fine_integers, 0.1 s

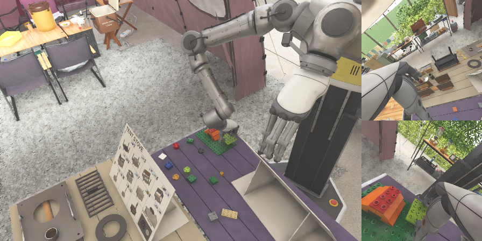R 267 -343 46, -2 1 -100, -97 25 2, 28, tips 15 20 122, 17 81 124, 7 48 70, -11 45 62. L 659 45 623, 0 0 -100, -100 0 0, 104, tips 9 10 133, 25 -112 135, 7 -113 135, -11 -113 131. Base. Camera 1090 192 1057, -51 -54 -67, -68 73 -7
26705,-34320,4630,19218,-24749,-248,2806,1473,2034,12212,1675,8100,12382,679,4819,7027,-1096,4546,6197,65888,4478,62329,-22219,22206,46,10370,877,992,13309,2488,-11245,13485,650,-11257,13531,-1132,-11316,13131,0,0,0

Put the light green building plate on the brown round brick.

26810,-34112,4285,19199,-24718,-499,1265,1466,2508,12139,1703,7656,12234,680,4769,7063,-1093,4505,6239,65885,4474,62324,-22226,22213,49,10370,877,992,13309,2488,-11245,13485,650,-11257,13531,-1132,-11316,13131,-4,11,-2
